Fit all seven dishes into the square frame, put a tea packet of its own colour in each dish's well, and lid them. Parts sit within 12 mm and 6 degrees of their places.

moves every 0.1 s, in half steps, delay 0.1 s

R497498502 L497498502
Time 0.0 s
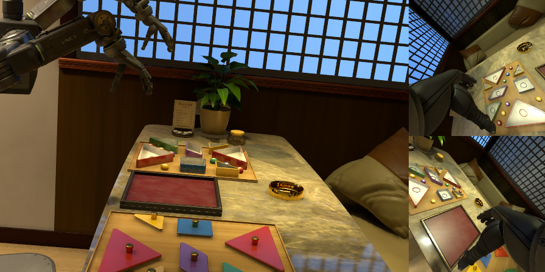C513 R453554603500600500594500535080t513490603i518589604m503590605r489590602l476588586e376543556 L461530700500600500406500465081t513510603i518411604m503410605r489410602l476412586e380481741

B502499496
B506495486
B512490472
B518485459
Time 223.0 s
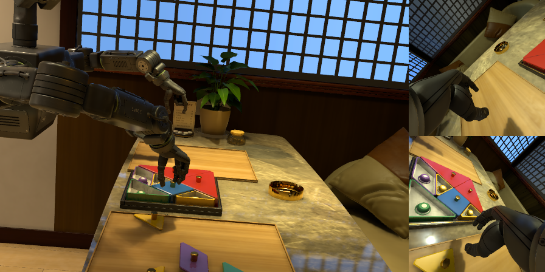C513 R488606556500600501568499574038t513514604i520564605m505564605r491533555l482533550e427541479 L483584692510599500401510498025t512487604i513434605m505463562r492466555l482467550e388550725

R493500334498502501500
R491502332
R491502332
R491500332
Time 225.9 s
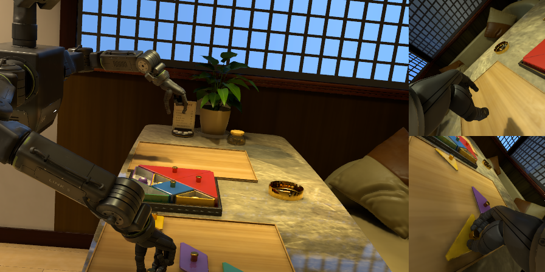C513 R485627480501600500569500572015t513523604i520551605m505550605r491533555l482533550e404553468 L483584692510599500401510498025t512487604i513434605m505463562r492466555l482467550e388550725

Rt500504501m500499500
Rt500504501
Rt500502499i499498499m500498499
R499496498t501506497i499495498m500494497r500501499l500500499
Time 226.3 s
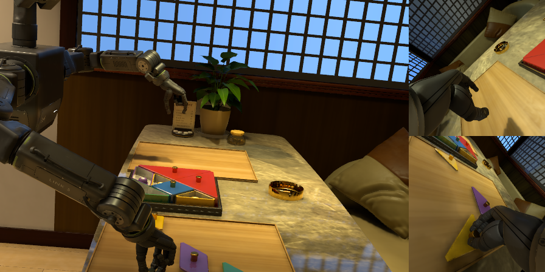C513 R485627480501600499569500572010t513526605i520548606m505549606r491533555l482533550e404553468 L483584692510599500401510498025t512487604i513434605m505463562r492466555l482467550e388550725

R499486498t501511496i498493497m499492496r500500497l501500498
R497468499502500499500t501512496
R498450501i499494498r500500498l501501498
R498426501m500494498r500500498l501500498
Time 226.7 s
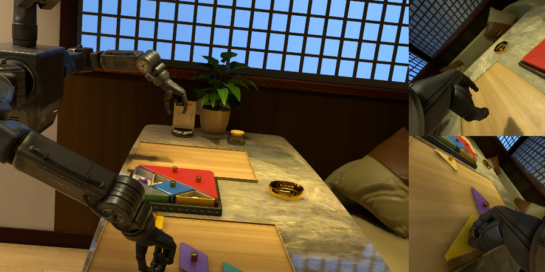C513 R485624480500600500569500572008t513527604i519547605m504547605r492533553l482533548e402552468 L483584692510599500401510498025t512487604i513434605m505463562r492466555l482467550e388550725

R499408505r500500498l500500498
R498398524500496500500r500500498l500500498
R496402551501492502500
R495426587501486502500r500500498l500500498
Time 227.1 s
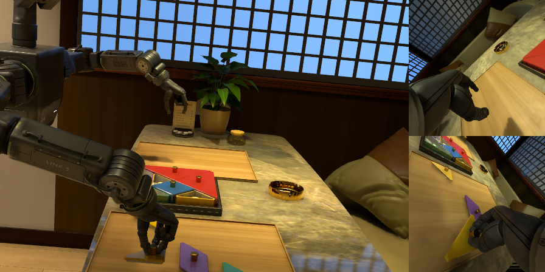C513 R485609482501600500568499573007t513527604i520546605m505547605r492534551l482533546e399550467 L483583692510599500401510498025t512487604i513434605m505463562r492466555l482467550e388550725

R495454615502480503500
R495478634502476503500
R495492641502476503500r500501499l500501499
R493498642502476503500e549486512 Le500500500
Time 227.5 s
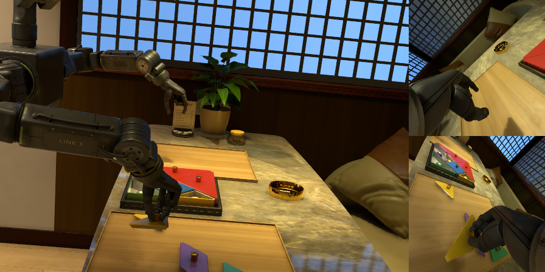C513 R485601501499600500560500580007t513527604i520546605m505547605r492533549l482533544e402549467 L483584692510599500401510498025t512487604i513434605m505463562r492466555l482467550e388550725

R494500644503476501500
R494498644504476502500
R494500644504476502500t500512496r500501499l500501499
R494500644504476502500
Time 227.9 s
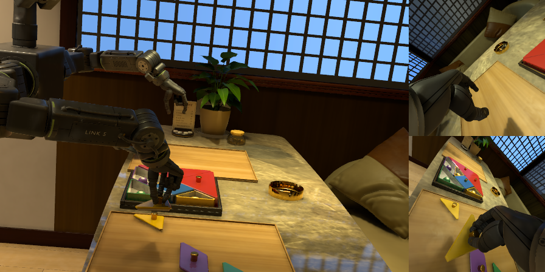C513 R484601525498600501548500588007t513527604i520546605m505547605r492534548l482534543e412547471 L483584692510599500401510498025t512487604i513434605m505463562r492466555l482467550e388550725

R493500642502476503500e589482542
R493500642502474503500e594482551
R493498642502476503500e597482560
R494498644504476502500e594482567
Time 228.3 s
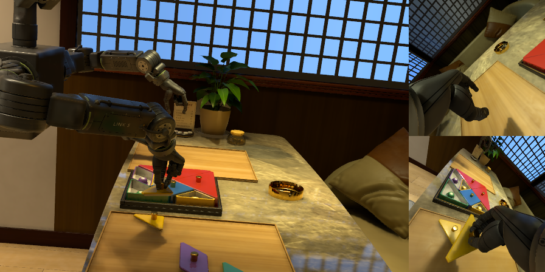C513 R483601549495600501535501594007t512527604i520546605m505547605r492535547l482535543e427544478 L483584692510599500401510498025t512487604i513434605m505463562r492466555l482467550e388550725

R494500644503476501500
R494500644503476501500
R494500644502476503500
R494500644502476503500e587498604
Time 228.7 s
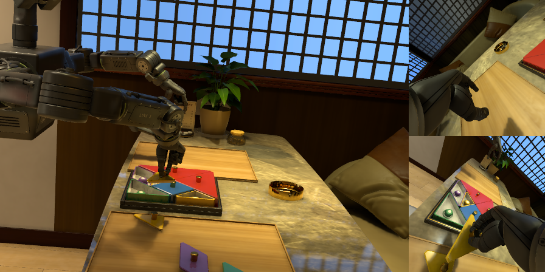C513 R482601573494600501521501598007t512527604i520546605m505547605r492535547l482535543e443542492 L483584692510599500401510498025t512487604i513434605m505463562r492466555l482467550e388550725

R493500642502476503500e580498613
R495502641501476502500e573504620
R494508640501476502500e563512623
R495518627503478501500
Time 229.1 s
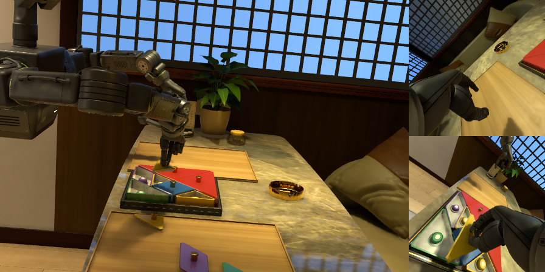C513 R482602597492600499507501600007t512527604i520546605m505547605r492535547l482535543e456542511 L483584692510599500401510498025t512487604i513434605m505463562r492466555l482467550e388550725

R496528605503482501500
R496538570
R497544537503494501500
R498540515
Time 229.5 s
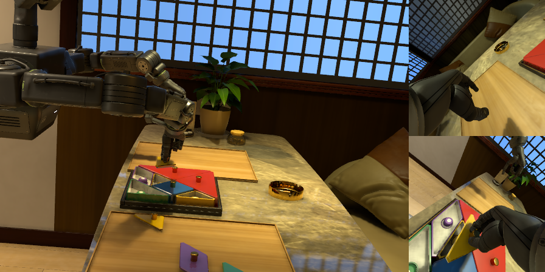C513 R481607614491600499497501600007t512527604i520546605m505547605r492535547l482535543e460547524 L483584693510599500401510498025t512487604i513434605m505463562r492466555l482467550e388550725

R499532503
hold
hold
hold
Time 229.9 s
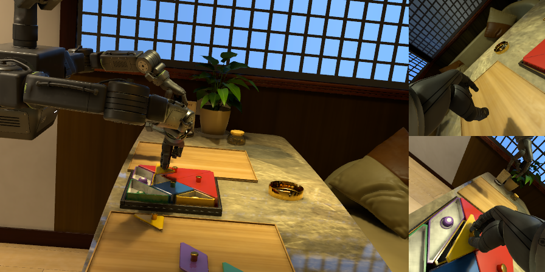C513 R481612615490600500497500600007t512527604i520546605m505547605r492535547l482535543e461550525 L483584692510599500401510498025t512487604i513434605m505463562r492466555l482467550e388550725

hold
R488514491503504493500e498494489
R479528485507508489500e495496477
R479534485505506490500e495498480
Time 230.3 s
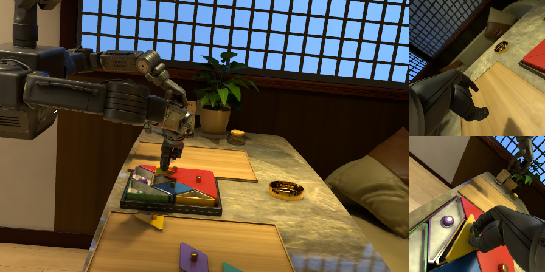C513 R480614614493600501499499600007t512527604i520546605m505547605r492535547l482535543e460549524 L483584692510599500401510498025t512487604i513434605m505463562r492466555l482467550e388550725

R487528489
R500516496
R506508499
R506502499501500495500
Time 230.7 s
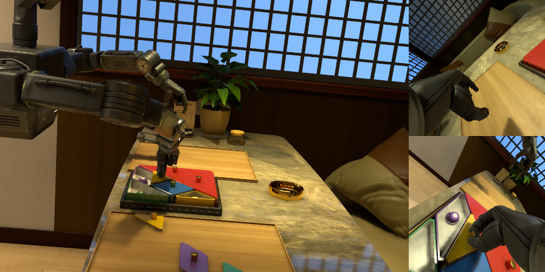C513 R479618613496600503500497600007t512527604i520546605m505547605r492535547l482535543e460550523 L483584692510599500401510498025t512487604i513434605m505463562r492466555l482467550e388550725

R502502499501500490500
R496504498501500486500
R493506500501500486500
R493504500
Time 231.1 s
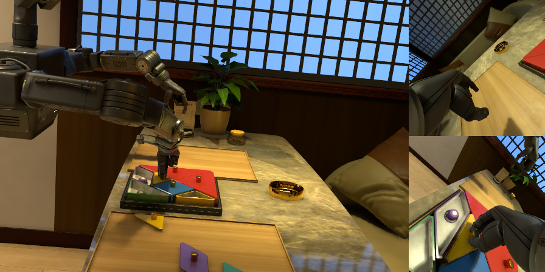C513 R479619613502600503500497600007t512527604i520546605m505547605r492535547l482535543e460549523 L483584692510599500401510498025t512487604i513434605m505463562r492466555l482467550e388550725

hold
R496500498501500497500
Rt501511497m500493496r499501499
hold
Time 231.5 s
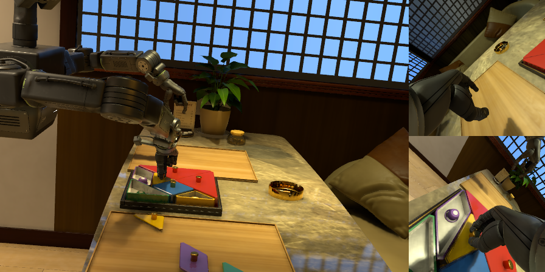C513 R479619613505600503500497600007t512527604i520546605m505548605r492535547l482535543e460548522 L483584692510599500401510498025t512487604i513434605m505463562r492466555l482467550e388550725

hold
Rt500506498i499497499m500496498
Rt500500499i500499500m500500501r501500500
Rt500499500i500501500m500501500
Rt500499500i500502500m500501500
Rt500498500i500503500m500502500
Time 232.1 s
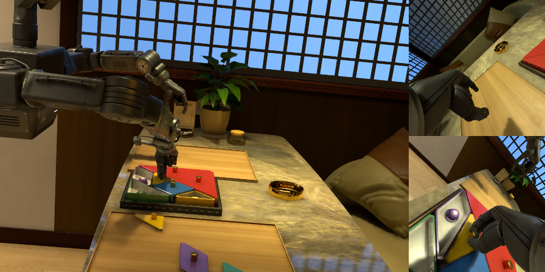C513 R479619613505600503500497600010t512526604i521547605m505549606r492536547l481535542e460548522 L483584692510599500401510498025t512487604i513434605m505463562r492466555l482467550e388550725

Rt500497500i500503500m500503500
Rt500490501i501512500m500512500r499499501l500499503
Rt501483500i501519499m500515499r500498505
Rt501482501i499515500r500499504l501498505
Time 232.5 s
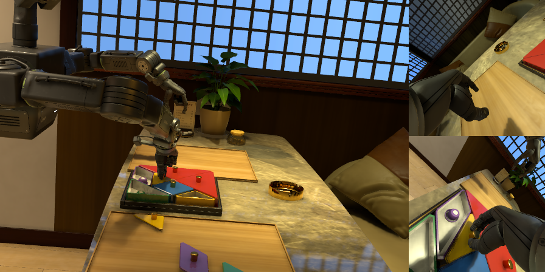C513 R479619613505600503500497600022t512521604i521556605m505557606r492535548l481534544e460548522 L483584692510599500401510498025t512487604i513434605m505463562r492466555l482467550e388550725

Rt501485500i499506500m500505500l500500503
Rt501490500i499499500r500500502l500500502
Ri500498500l500500501
Rt500497500r500500502l500500501
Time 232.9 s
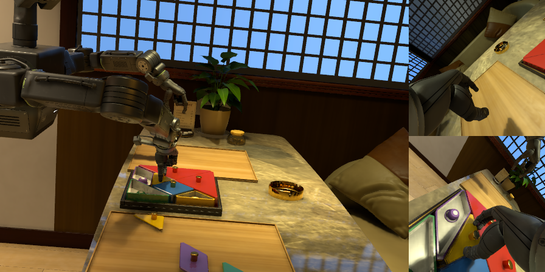C513 R479619613505600503500497600047t513506604i520565605m505565605r492534552l481534548e460548522 L483584692510599500401510498025t512487604i513434605m505463562r492466555l482467550e388550725

Rt500499501l500500501
Rt500501501r500500502
Rt500502500r500499502l501499502
Rt500503500
Rt500504500
Rt499505500
Rt499505500
Rt499506500
Rt500506500
